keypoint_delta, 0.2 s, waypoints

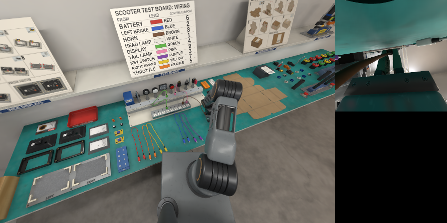R 364 728 381, 42 59 -69, 86 -1 52, 12. Base. Head 0 55. Camera 1559, 0 82 57, 100 0 0

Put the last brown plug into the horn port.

R495460498500518518480519505 B500500500 E499500
